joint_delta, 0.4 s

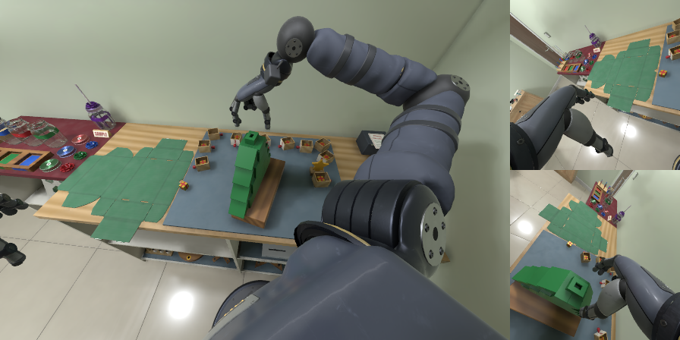R joints 135 84 -115 121 98 -73 9, 433 -332 323, -6 -5 -100, 88 48 -8, 78, tips 15 0 125, 24 93 126, 7 93 126, -10 40 67, -22 39 59. L joints 113 56 -91 130 76 -86 74, 459 180 332, 0 0 -100, -100 0 0, 96, tips 15 12 123, 21 -106 124, 4 -106 125, -13 -107 122, -28 -104 102. Torso joints 751. Base. Head -42 50. Camera 107 -51 618, 48 -43 -76, -67 -74 0

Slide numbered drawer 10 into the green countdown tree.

R419533477397468591227481t500508500i500494500m500492500r500500498l501500499 L500501500500500500500500 B500500500
